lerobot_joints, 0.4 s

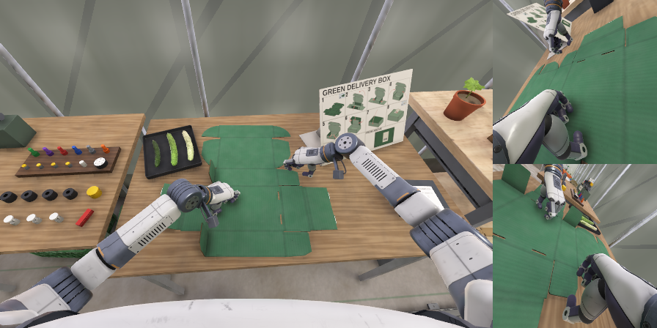R joints 37 34 -44 66 91 -59 -70, 587 -192 830, 5 13 -99, 30 94 14, 25, tips 17 20 106, 16 75 107, 6 44 74, -10 40 66, -21 39 60. L joints 15 29 -44 101 36 -53 -9, 460 72 799, 3 -2 -100, -64 77 -3, 25, tips 17 -19 106, 16 -74 108, 6 -44 74, -10 -40 66, -22 -39 60. Torso joints 787. Base. Head 0 53. Camera 120 0 1491, 61 0 -79, 0 -100 0
{"right_j1.pos": 37.5, "right_j2.pos": 33.9, "right_j3.pos": -44.0, "right_j4.pos": 66.1, "right_j5.pos": 90.6, "right_j6.pos": -59.0, "right_j7.pos": -69.9, "right_grip.pos": 26, "right_thumb_x.pos": 16.8, "right_thumb_y.pos": 19.7, "right_thumb_z.pos": 106.1, "right_index_x.pos": 16.4, "right_index_y.pos": 74.8, "right_index_z.pos": 107.4, "right_middle_x.pos": 6.1, "right_middle_y.pos": 43.7, "right_middle_z.pos": 74.1, "right_ring_x.pos": -9.7, "right_ring_y.pos": 39.9, "right_ring_z.pos": 66.3, "right_little_x.pos": -21.5, "right_little_y.pos": 39.0, "right_little_z.pos": 59.9, "left_j1.pos": 14.9, "left_j2.pos": 29.1, "left_j3.pos": -43.6, "left_j4.pos": 101.1, "left_j5.pos": 36.2, "left_j6.pos": -53.2, "left_j7.pos": -8.6, "left_grip.pos": 26, "left_thumb_x.pos": 16.6, "left_thumb_y.pos": -19.2, "left_thumb_z.pos": 106.0, "left_index_x.pos": 16.4, "left_index_y.pos": -73.9, "left_index_z.pos": 107.6, "left_middle_x.pos": 6.0, "left_middle_y.pos": -43.9, "left_middle_z.pos": 74.3, "left_ring_x.pos": -9.7, "left_ring_y.pos": -40.1, "left_ring_z.pos": 66.4, "left_little_x.pos": -21.5, "left_little_y.pos": -39.0, "left_little_z.pos": 59.7, "t1.pos": 787.1, "forward.pos": 0.0, "left.pos": 0.0, "turn_left.pos": 0.0, "pan.pos": 0.0, "tilt.pos": 52.6}

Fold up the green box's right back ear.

{"right_j1.pos": 37.1, "right_j2.pos": 30.5, "right_j3.pos": -43.9, "right_j4.pos": 59.9, "right_j5.pos": 90.8, "right_j6.pos": -57.9, "right_j7.pos": -74.5, "right_grip.pos": 26, "right_thumb_x.pos": 16.8, "right_thumb_y.pos": 19.5, "right_thumb_z.pos": 106.1, "right_index_x.pos": 16.4, "right_index_y.pos": 74.9, "right_index_z.pos": 107.5, "right_middle_x.pos": 6.0, "right_middle_y.pos": 43.4, "right_middle_z.pos": 74.7, "right_ring_x.pos": -9.8, "right_ring_y.pos": 39.9, "right_ring_z.pos": 66.1, "right_little_x.pos": -21.3, "right_little_y.pos": 39.0, "right_little_z.pos": 59.9, "left_j1.pos": 14.3, "left_j2.pos": 28.9, "left_j3.pos": -44.0, "left_j4.pos": 98.9, "left_j5.pos": 37.2, "left_j6.pos": -50.7, "left_j7.pos": -10.2, "left_grip.pos": 28, "left_thumb_x.pos": 17.6, "left_thumb_y.pos": -18.2, "left_thumb_z.pos": 109.0, "left_index_x.pos": 15.4, "left_index_y.pos": -74.4, "left_index_z.pos": 108.2, "left_middle_x.pos": 6.0, "left_middle_y.pos": -43.9, "left_middle_z.pos": 73.9, "left_ring_x.pos": -9.8, "left_ring_y.pos": -40.4, "left_ring_z.pos": 66.3, "left_little_x.pos": -20.5, "left_little_y.pos": -39.0, "left_little_z.pos": 59.7, "t1.pos": 786.1, "forward.pos": 0.0, "left.pos": -0.1, "turn_left.pos": 0.0, "pan.pos": 0.0, "tilt.pos": 52.6}
